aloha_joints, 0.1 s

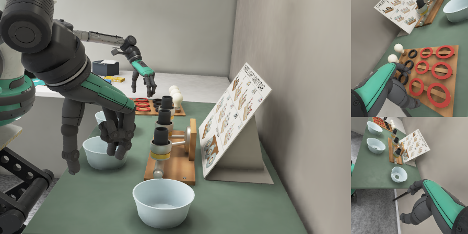R joints 112 97 -74 98 120 -88 -46, 424 -442 232, 1 -1 -100, 59 81 0, 62, tips 14 8 124, 23 85 125, 6 85 126, -10 40 66, -22 39 60. L joints 77 97 -77 58 137 -74 -84, 383 669 51, 0 0 -100, -81 58 0, 75, tips 15 -1 124, 23 -92 125, 7 -92 125, -10 -40 66, -21 -39 59. Torso joints 157. Base. Camera 534 -945 457, 0 95 -30, 100 2 6
[1.350, 1.691, -1.346, 1.011, 2.396, -1.284, -1.464, 0.79, 0.015, -0.001, 0.124, 0.023, -0.092, 0.125, 0.007, -0.092, 0.125, -0.010, -0.040, 0.066, -0.021, -0.039, 0.059, 1.950, 1.688, -1.293, 1.717, 2.101, -1.544, -0.810, 0.64, 0.014, 0.008, 0.124, 0.023, 0.085, 0.125, 0.006, 0.085, 0.126, -0.010, 0.040, 0.066, -0.022, 0.039, 0.060, 0.157, 0.000, 0.000, 0.000]

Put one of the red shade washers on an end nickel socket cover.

[1.345, 1.689, -1.355, 1.012, 2.405, -1.275, -1.471, 0.78, 0.015, -0.001, 0.124, 0.023, -0.092, 0.125, 0.007, -0.092, 0.125, -0.010, -0.040, 0.066, -0.021, -0.039, 0.059, 1.949, 1.687, -1.293, 1.718, 2.100, -1.544, -0.808, 0.64, 0.015, 0.008, 0.124, 0.023, 0.085, 0.125, 0.006, 0.085, 0.126, -0.010, 0.041, 0.065, -0.021, 0.039, 0.060, 0.157, 0.000, 0.000, 0.000]
